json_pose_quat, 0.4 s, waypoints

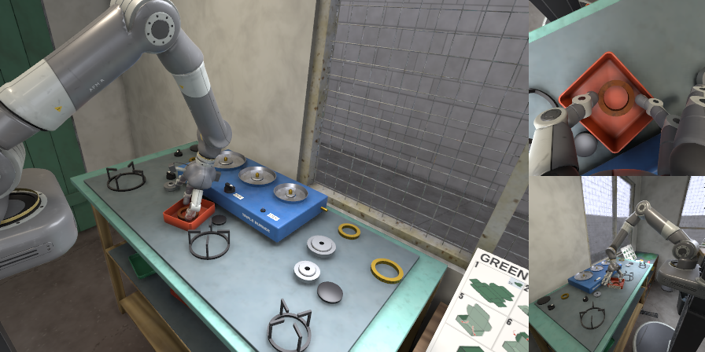R 499 127 909, -30 17 -94, 38 92 5, 64, tips 0 -44 176, 30 121 160, 0 43 178, -30 120 160. Base. Camera 125 -688 1515, 57 66 -48, 77 -63 5
{"arm": {"position": [0.499, 0.127, 0.909], "rotation": [0.166, -0.187, -0.967, -0.058], "gripper": 0.064, "thumb": [0.000, -0.044, 0.176], "index": [0.030, 0.121, 0.160], "middle": [0.000, 0.043, 0.178], "ring": [-0.030, 0.120, 0.160]}, "base": [0.000, 0.000, 0.000]}

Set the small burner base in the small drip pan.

{"arm": {"position": [0.500, 0.140, 0.947], "rotation": [0.152, -0.187, -0.969, -0.057], "gripper": 0.068, "thumb": [0.000, -0.047, 0.176], "index": [0.030, 0.125, 0.157], "middle": [0.000, 0.044, 0.178], "ring": [-0.030, 0.124, 0.157]}}
